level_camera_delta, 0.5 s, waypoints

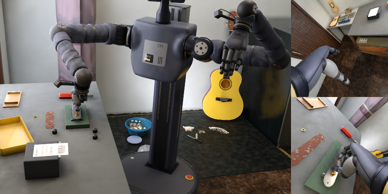R -268 700 1413, 0 100 0, -34 0 94, 2, tips 18 34 107, 18 57 108, 6 45 62, -10 42 56, -22 42 51. L 325 394 1217, 0 100 0, 45 0 89, 96, tips 15 12 123, 21 -106 124, 4 -106 125, -13 -107 122, -28 -104 102. Camera 740, 2 40 92, 100 -6 0

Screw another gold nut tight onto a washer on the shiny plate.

R500502501500532500498t500507496i501495497m500499501r500501499l501500500 L500500500
